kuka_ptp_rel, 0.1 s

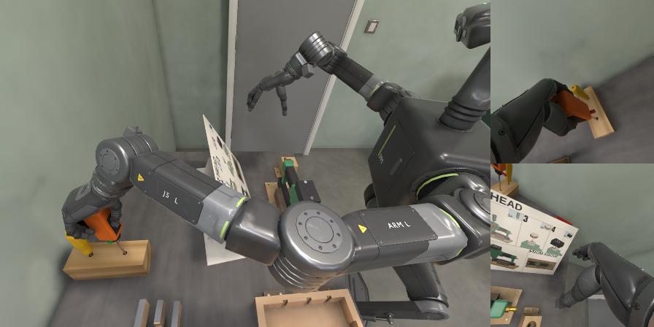R joints 106 43 -76 118 -105 92 -113, 450 -125 317, 0 0 -100, 99 10 0, 96, tips 15 -12 123, 21 105 125, 4 107 126, -13 107 122, -28 104 102. L joints 99 31 -91 45 69 -66 42, 716 352 233, 1 -3 -100, -91 -41 0, 35, tips 4 -24 123, 21 -72 126, 6 -75 127, -12 -65 122, -28 -68 109. Torso joints 286. Base. Camera 380 544 675, 14 -73 -67, -96 -26 8

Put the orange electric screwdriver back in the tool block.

L: PTP_REL {A1 -0.19, A2 0.03, A3 0.02, A4 -0.01, A5 -0.08, A6 0.17, A7 0.04}
L: GRIP(19.6)
